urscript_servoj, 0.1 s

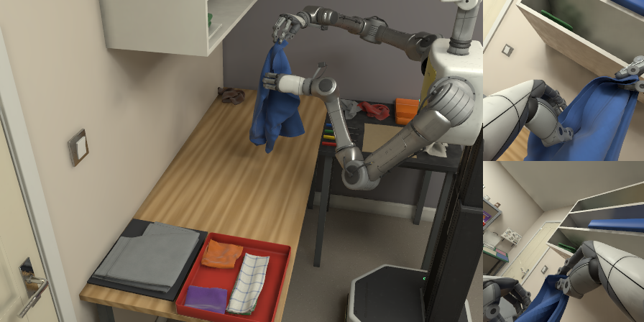R joints 55 69 -33 117 100 -23 -6, 666 -140 602, 39 66 -64, 33 55 76, 0, tips 17 42 134, 27 56 136, 2 53 135, -11 44 128. L joints 34 -1 -39 106 -33 -62 114, 677 -91 471, 65 -71 -26, -76 -61 -24, 32, tips 15 -27 134, 25 -75 135, 6 -75 135, -11 -76 132. Torso joints 859. Base. Camera 378 1663 1195, 20 -83 -53, -97 -24 0
servoj([0.9670, 1.2059, -0.5756, 2.0358, 1.7408, -0.4020, -0.1075]) # right
rq_move(255) # right
set_thumb([0.017, 0.042, 0.134]) # right
set_index([0.027, 0.056, 0.136]) # right
set_middle([0.002, 0.053, 0.135]) # right
set_ring([-0.011, 0.044, 0.128]) # right
servoj([0.5959, -0.0104, -0.6821, 1.8540, -0.5764, -1.0884, 1.9830]) # left
rq_move(176) # left
set_thumb([0.015, -0.027, 0.134]) # left
set_index([0.025, -0.075, 0.135]) # left
set_middle([0.006, -0.075, 0.135]) # left
set_ring([-0.011, -0.076, 0.132]) # left
set_torso([0.859])
set_base([0.000, 0.000, 0.0000])

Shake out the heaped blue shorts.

servoj([0.9673, 1.2067, -0.5742, 2.0364, 1.7425, -0.4033, -0.1094]) # right
set_thumb([0.023, 0.084, 0.109]) # right
set_index([0.018, 0.028, 0.121]) # right
set_middle([0.006, 0.041, 0.128]) # right
set_ring([-0.011, 0.047, 0.129]) # right
rq_move(175) # left
set_ring([-0.011, -0.075, 0.132]) # left
set_base([0.000, 0.000, -0.0001])
